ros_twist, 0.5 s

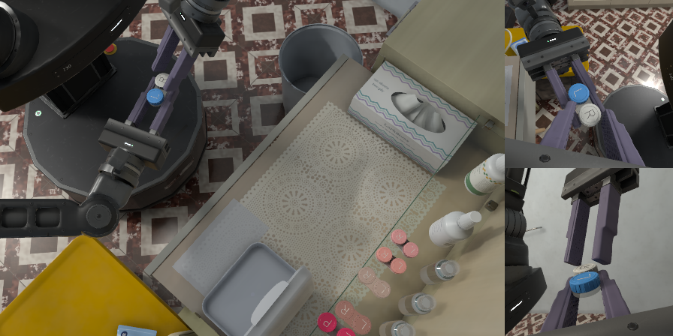R 395 -3 196, -33 95 0, 95 33 0, 28. L 397 10 232, -16 -56 -81, -94 33 -5, 37. Camera 796 -217 961, -22 25 -94, 76 65 0

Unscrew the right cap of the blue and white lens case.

right_twist: {linear: {x: 0.000, y: 0.000, z: 0.000}, angular: {x: 0.00, y: 0.00, z: 0.00}}
right_gripper: {position: 0.000}
left_twist: {linear: {x: 0.000, y: -0.003, z: -0.005}, angular: {x: 0.41, y: -0.15, z: -0.09}}
left_gripper: {position: 0.037}
